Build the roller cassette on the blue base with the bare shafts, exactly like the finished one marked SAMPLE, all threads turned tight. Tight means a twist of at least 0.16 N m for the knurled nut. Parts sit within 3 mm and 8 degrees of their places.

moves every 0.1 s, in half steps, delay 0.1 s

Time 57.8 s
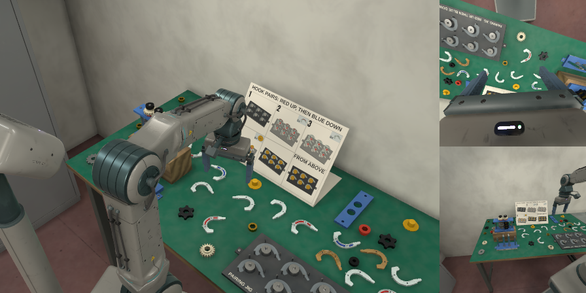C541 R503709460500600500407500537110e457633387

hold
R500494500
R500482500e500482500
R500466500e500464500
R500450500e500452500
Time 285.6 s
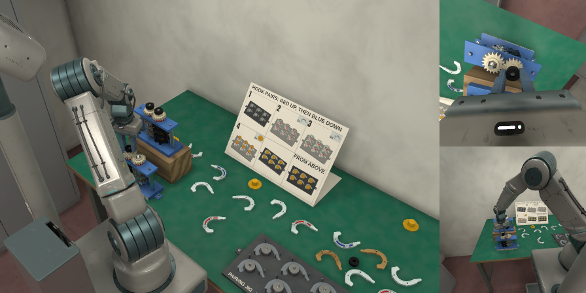C541 R418750534500600500409500542027e414636465

R500502500500630500500
R501502502500630500500
R501502502500630500500e451526495
R501502502500630500500
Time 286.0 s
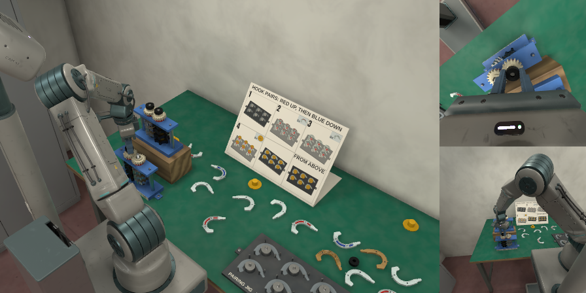C541 R418750534500600500476500597027e405639463

R501502502500630500500
R501502502500628500500e451534495
R501502502500618500500
R501502502500602500500
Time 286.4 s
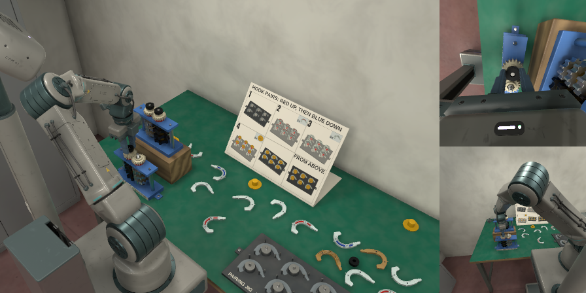C541 R418750534500600500567500574027e393646462

R501502502500572500500
R501502502500544500510
R501502502500520500507
hold
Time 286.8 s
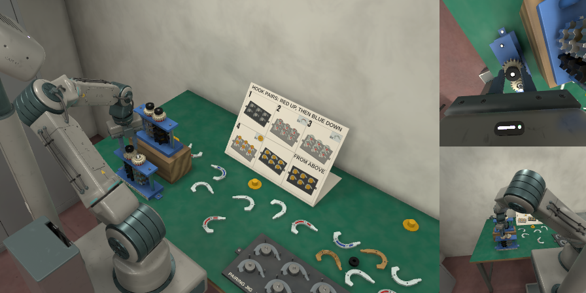C541 R418750534500600500589500546037e390649461

R500500500
R500498500500494500500
R500500500500472500500
R500500500500444500500e517486502
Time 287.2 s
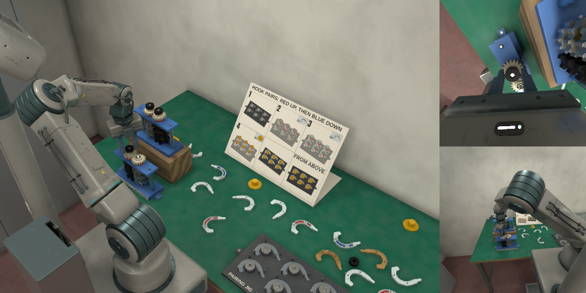C541 R418750534500600500588500547034e390649462

R501500497500410500500
R502498499500386500500
R502498499500372500500e542470506
R500500500500370500500
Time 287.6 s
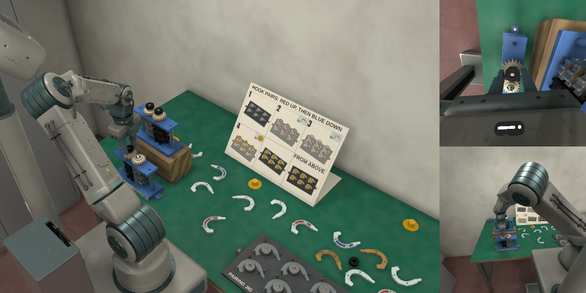C541 R418750534500600500542500591034e396645462

R499500498500370500500
R500500500500370500500
R502498499500370500500e545480507
R500500500500370500500
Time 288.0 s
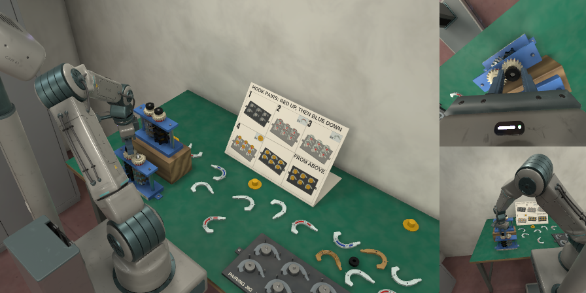C541 R418750534501600500445500584034e407638464

R500500500500370500500
R500498500500370500500
R500498500500370500500e541488507
R500498500500370500500
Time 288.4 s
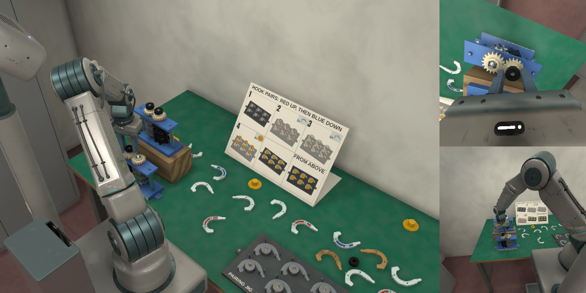C541 R418750534500600500400500509034e416635465

R500500500500370500500
R500500500500370500500
R500500500500370500500e537494509
R499500498500370500500
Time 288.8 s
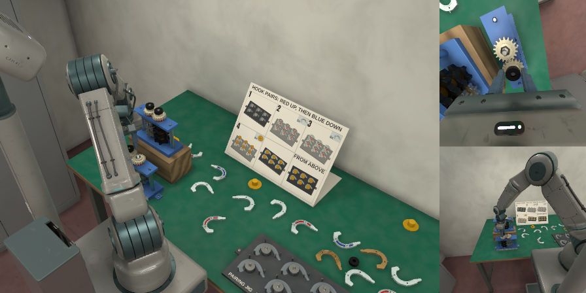C541 R418750534500600500423500436034e422634467

R502500499500370500500
R502500499500374500500
R500500500500384500500
R499500498500398500500e523500505
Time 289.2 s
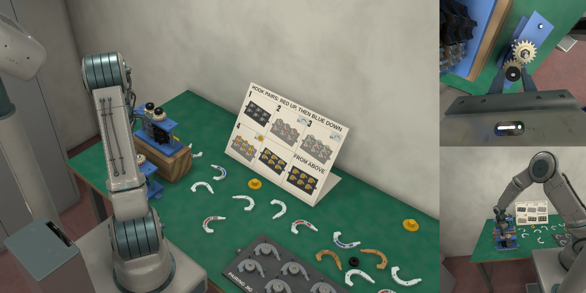C541 R418750534500600500510500401034e432633469

R500500500500428500500
R500498500500458500489
R500498500500482500500
hold
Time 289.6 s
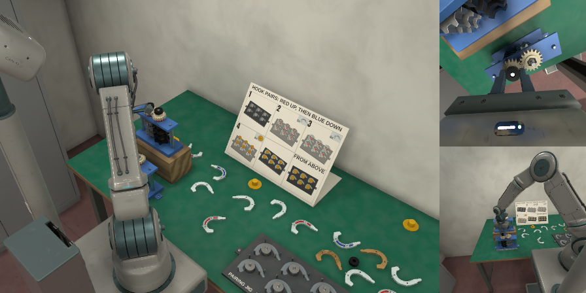C541 R418750534500600499544499410028e434633470

hold
R500500500500500500495
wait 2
R500500500500528500500
R500500500500560500500
R500500500500594500500
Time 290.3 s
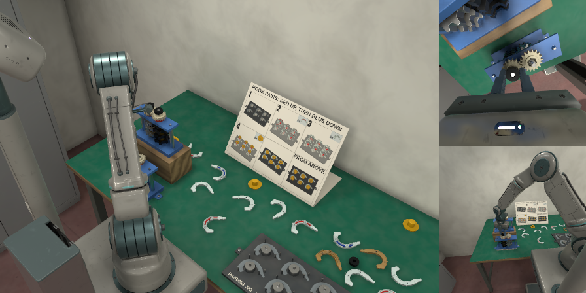C541 R418750534500600499535499406027e433633469

R500500500500614500500
R501500502500626500500
R501500502500630500500e454504491
R501500502500630500500
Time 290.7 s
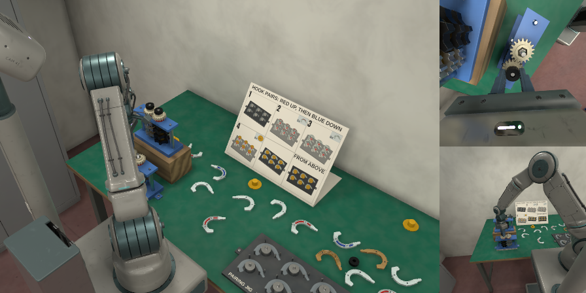C541 R418750534500600500469500405027e429633468

R500500500500630500500
R500500500500630500500
R500500500500630500500
R500500500500630500500e454514491
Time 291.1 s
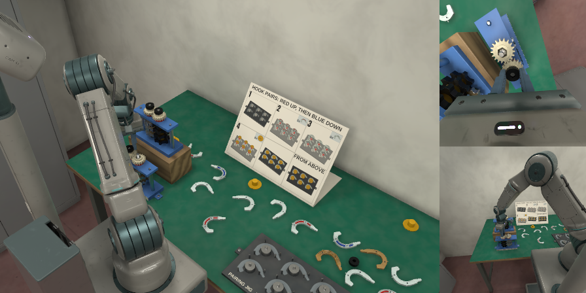C541 R418750534500600500406500465027e420634466

R500500500500630500500
R500500500500630500500
R501500502498630501500
R501500502498630501500e451520495
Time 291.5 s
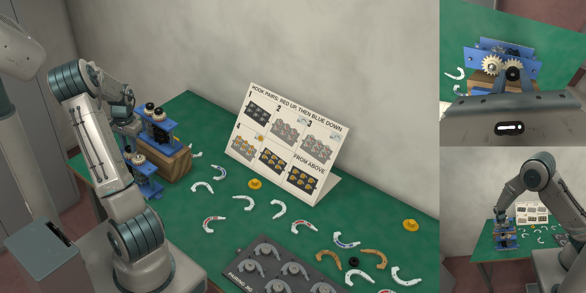C541 R418750534500600500414500551027e411637465

R501500502500630500500
R501500502499630498500
R501500502499630498500
R501500502500630500500e451530493
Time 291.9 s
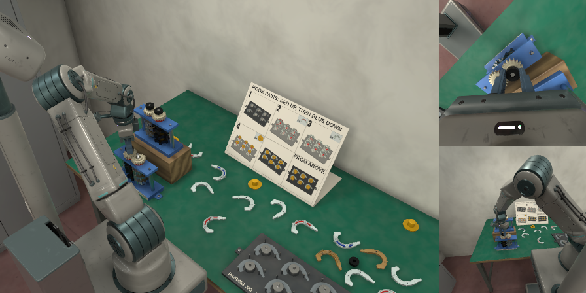C541 R418750534500600500487500599027e402641463

R501500502500628500500
R501500502500618500500
R501500502500602500500
R501500502500572500500
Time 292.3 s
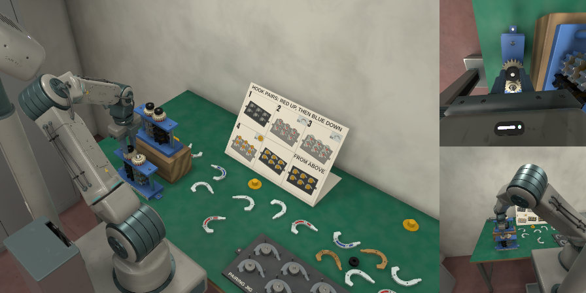C541 R418750534500600500567500574027e393647462

R501500502500544500510
R501500502500520500507
hold
hold
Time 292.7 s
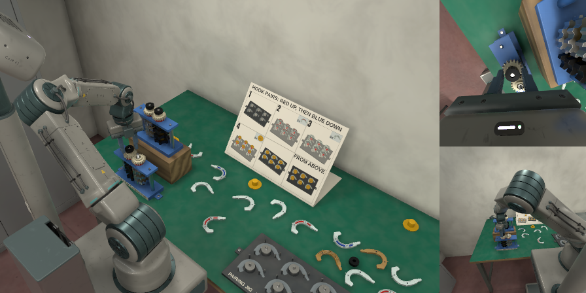C541 R418750534500600500589500545034e390649462

R500500500500494500500
R500500500500472500500e504498500
R500500500500442500500
R501500497500410500500
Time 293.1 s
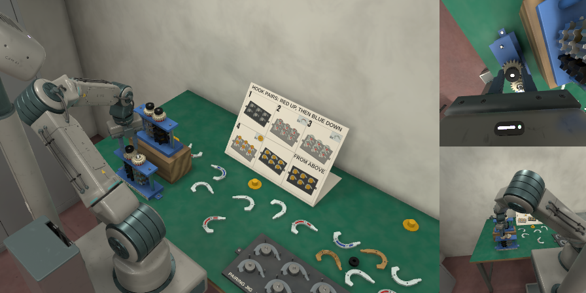C541 R418750534500600500586500551034e391649462

R502500499500386500500
R502500499500374500500e542470506
R500500500500370500500
R500498500500370500500
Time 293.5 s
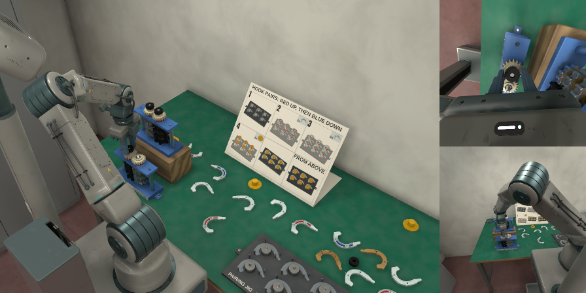C541 R418750534500600499531500595034e398644463

R500498500500370500500
R500498500500370500500e542478506
R500500500500370500500
R500500500500370500500
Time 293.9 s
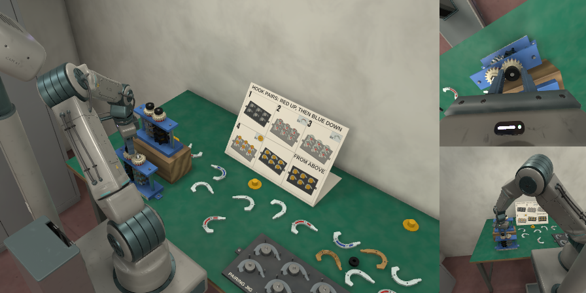C541 R418750534501600500445501584034e407639464

R502500499501370502500e543484508
R501498497500370500500
R499500498500370500500
R500500500500370500500
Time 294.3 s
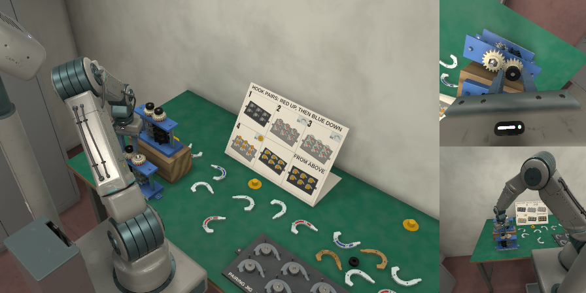C541 R418750534500600500400500509034e415636466

R503500501500370500500
R500498500500370500500e538494507
R499498498500370500500
R500500500500370500500
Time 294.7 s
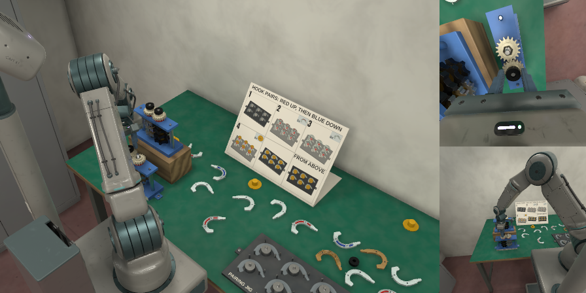C541 R418750534500600500440500420034e426634468

R502500499500372500500
R500500500500384500500
R499500498500400500500e526500506
R500500500500428500500
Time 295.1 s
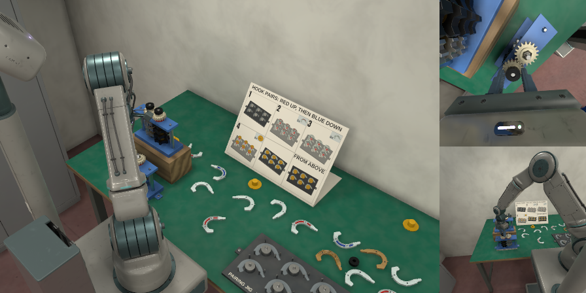C541 R418750534500600500511500401034e432633469

R500500500500456500489
R500500500500482500500
hold
hold
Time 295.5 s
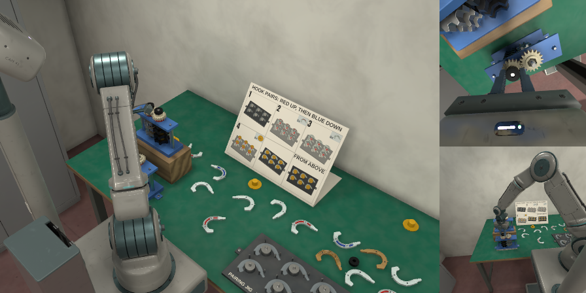C541 R418750534500600500545499411028e435633470

R501500502500500500495
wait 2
R501500502500528500500
R501500502500560500500
R501500502500594500500
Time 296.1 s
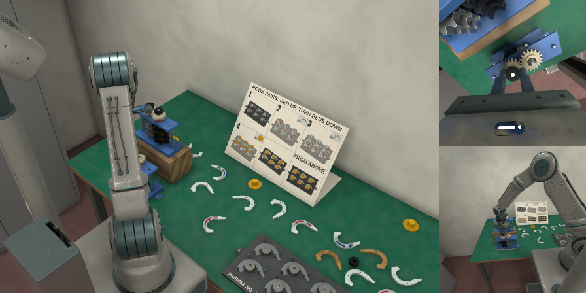C541 R418750534500600499536499407028e434633470

R500500500500616500500e460500490
R500500500500630500500
R500500500500632500500
R501500502500632500500
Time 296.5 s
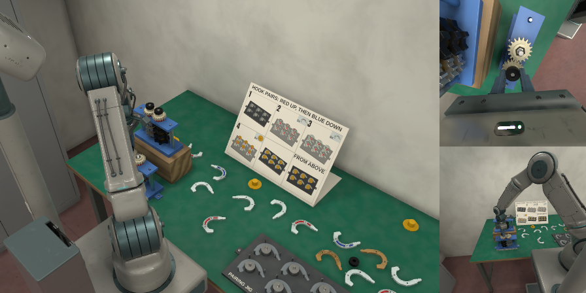C541 R418750534500600500449500414028e426634468

R501500502500630500500
R501500502500630500500e454510491
R500500500500630500500
R500500500500630500500
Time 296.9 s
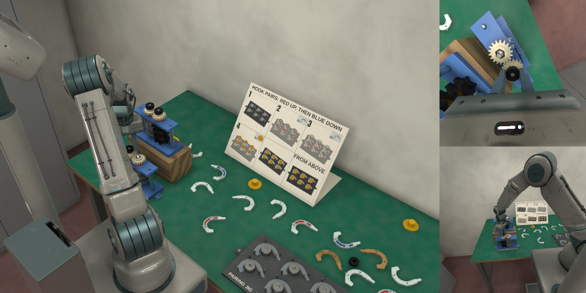C541 R418750534500600500403500476027e420635467

R500500500500630500500
R500500500500630500500e452516492
R500500500500630500500
R500500500500630500500
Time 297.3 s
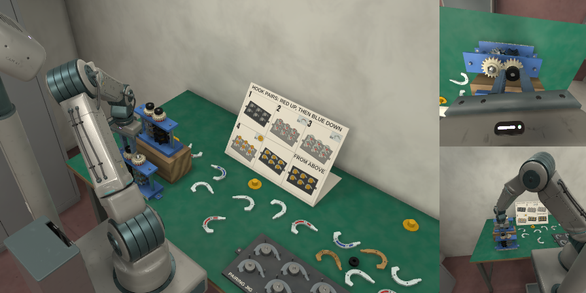C541 R418750534500600500428500569027e409638464

R500500500500630500500
R500500500500630500500e451526493
R501500502498630501500
R501500502498630501500
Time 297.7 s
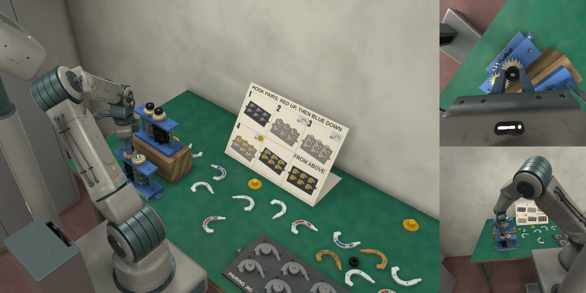C541 R418751534500600500498500600027e402641463

R501500502500628500500e451532495
R501500502500618500500
R499500503500602500500
R499500503500572500500
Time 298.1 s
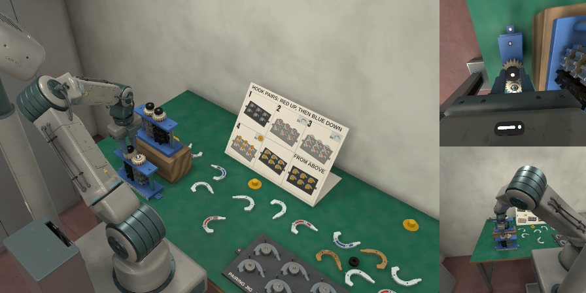C541 R418751534500600500574500568027e393647462

R499500503500542500510
R499500503500518500507
hold
hold
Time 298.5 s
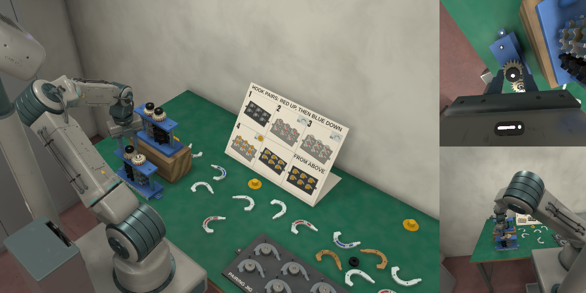C541 R418750534500600500589500545034e390650462

R504500498500496500500
R502500499500474500500
R502500499500448500500
R500500500500416500500e523482501
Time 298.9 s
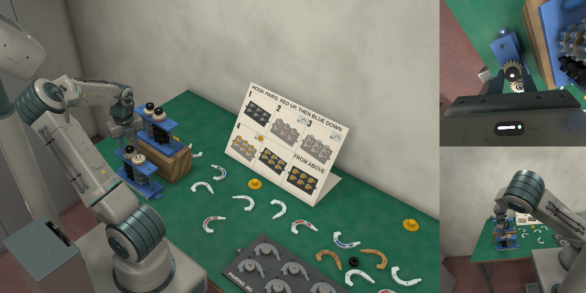C541 R418751534500600500584500555034e390649462

R502500499502394499500
R499500498500382500500
R500498500500382500500
R501498502500382500500e541476507
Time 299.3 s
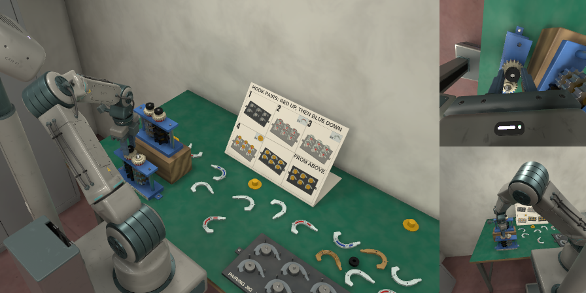C541 R418751534500600500527500596034e397644463

R500500500500380500500
R499500498500380500500
R502498499500380500500
R502498499500380500500e538482507
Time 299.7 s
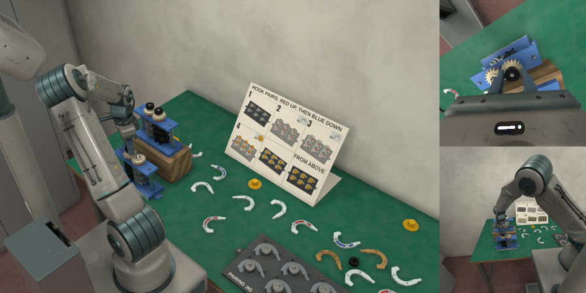C541 R418751534500600500439500579034e408639464

R500500500500380500500
R499500498500382500500
R500500500500382500500
R502498499500380500500
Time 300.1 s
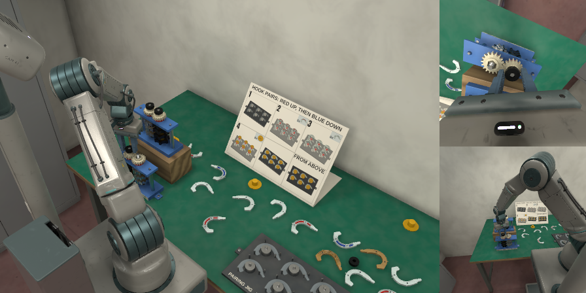C541 R418751534500600500402500519034e413636466

R500498500500380500500e536492508
R500500500500380500500
R500500500500382500500
R500500500500392500500
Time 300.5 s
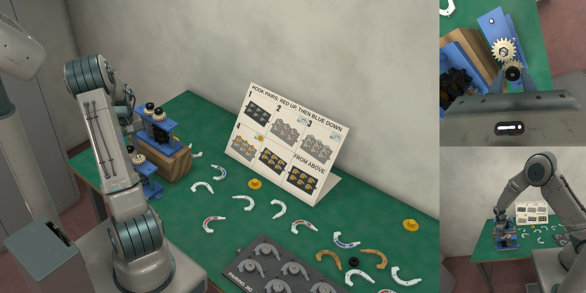C541 R418751534500600500420500440034e421634467

R502500499500408500500
R500500500500436500500
R500500500500460500489
hold
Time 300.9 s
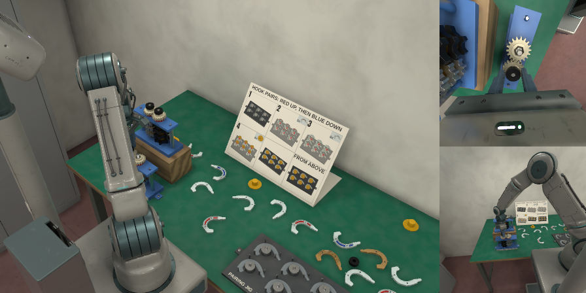C541 R418751534500600500467500406029e428634469

R502500499500494500500
hold
hold
R503500501500502500495
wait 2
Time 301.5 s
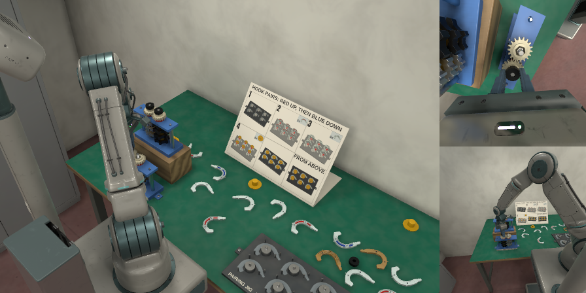C541 R418751534500600500469500405027e428633469

R503500501500524500500e485502497
R503500501500550500500
R502500499500580500500
R502500499500598500500
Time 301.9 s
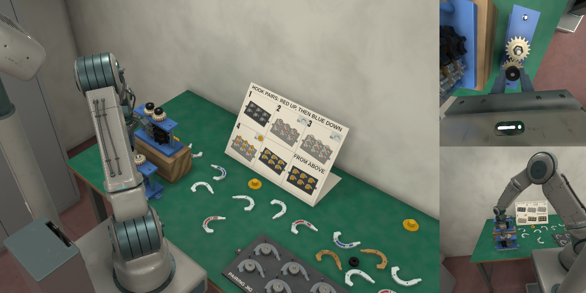C541 R418751534500600500455500411027e426634468

R502500499500608500500
R502500499500612500500
R502500499500612500500e459510493
R502500499500610500500
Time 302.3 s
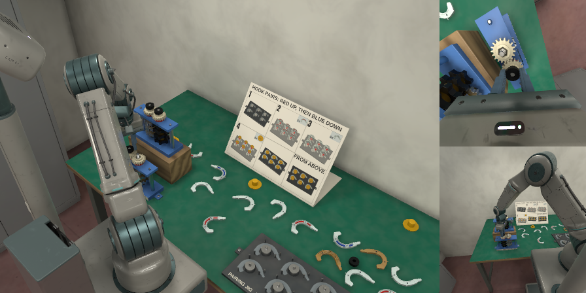C541 R418751534500600500408500462027e420634467

R502500499500610500500
R500500500498610501500
R500500500498612501500e459514493
R500500500500610500500
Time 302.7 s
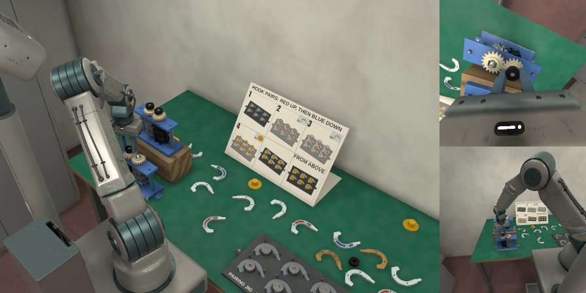C541 R418751534500600500407500536027e413637465

R500500500500600500500
R500500500500586500500
R500500500500564500500
R498500501501540502500
